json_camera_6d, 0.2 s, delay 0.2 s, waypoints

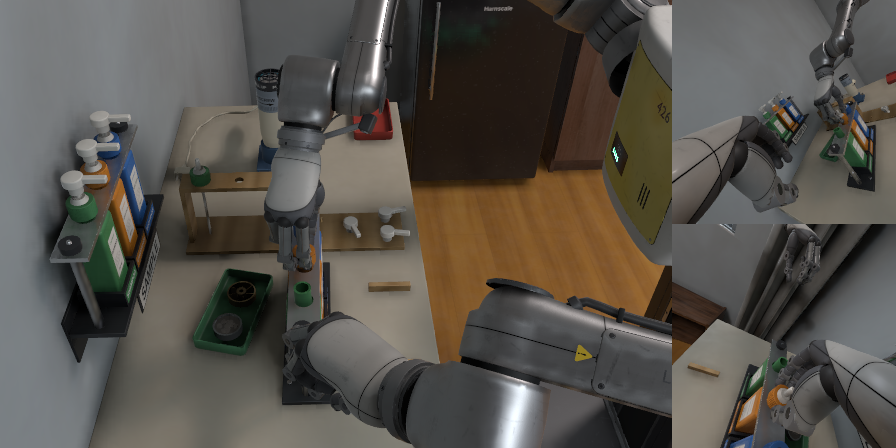R -45 38 972, 3 76 65, -27 64 -72, 24, tips 15 30 134, 26 70 135, 6 71 135, -11 45 62. L -10 159 690, -29 49 82, 66 73 -20, 30, tips 15 -28 134, 26 -73 135, 7 -74 135, -11 -43 71. Base. Camera 1638, -2 -75 -66
{"right": {"position": [-0.045, 0.038, 0.972], "rotation": [0.964, 0.154, -0.218, -0.266, 0.637, -0.723], "gripper": 0.024, "thumb": [0.015, 0.030, 0.134], "index": [0.026, 0.070, 0.135], "middle": [0.006, 0.071, 0.135], "ring": [-0.011, 0.045, 0.062]}, "left": {"position": [-0.010, 0.159, 0.690], "rotation": [0.695, -0.483, 0.532, 0.658, 0.726, -0.200], "gripper": 0.030, "thumb": [0.015, -0.028, 0.134], "index": [0.026, -0.073, 0.135], "middle": [0.007, -0.074, 0.135], "ring": [-0.011, -0.043, 0.071]}, "base": [0.000, 0.000, 0.000]}

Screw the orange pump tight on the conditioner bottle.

{"right": {"position": [-0.044, 0.038, 0.972], "rotation": [0.780, 0.395, -0.486, -0.626, 0.518, -0.583], "gripper": 0.010, "thumb": [0.016, 0.056, 0.125], "index": [0.024, 0.055, 0.130], "middle": [0.006, 0.058, 0.129], "ring": [-0.011, 0.046, 0.060]}, "left": {"position": [-0.011, 0.159, 0.690], "rotation": [0.695, -0.483, 0.533, 0.658, 0.726, -0.201], "gripper": 0.031, "thumb": [0.014, -0.027, 0.134], "index": [0.026, -0.073, 0.135], "middle": [0.007, -0.074, 0.135], "ring": [-0.011, -0.043, 0.071]}, "base": [0.000, 0.000, 0.000]}
